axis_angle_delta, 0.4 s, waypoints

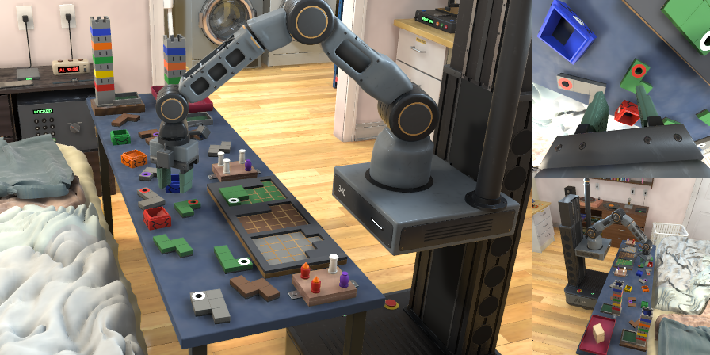R 566 -124 62, -1 0 -100, -72 70 1, 44. Base. Camera 856 1206 707, -33 -85 -42, -94 34 3

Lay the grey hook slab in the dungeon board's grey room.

position: 7.6 -1.7 -1.0; rotation: -0.01 -0.02 -1.00 25.2
base: 0.0 0.0 0.0
